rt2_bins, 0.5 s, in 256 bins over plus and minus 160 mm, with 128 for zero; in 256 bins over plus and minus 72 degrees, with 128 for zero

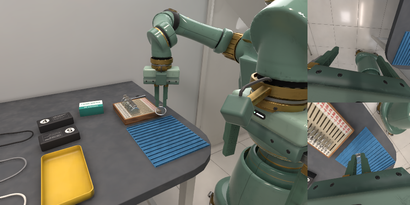R 538 -102 90, 1 0 -100, -92 39 0, 13. L 532 281 137, 0 0 -100, 0 -100 0, 110. Camera 752 435 358, -30 -86 -42, -94 33 -1

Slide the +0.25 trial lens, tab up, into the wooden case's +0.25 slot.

0 160 107 125 53 152 162 231 128 128 128 128 128 128 0
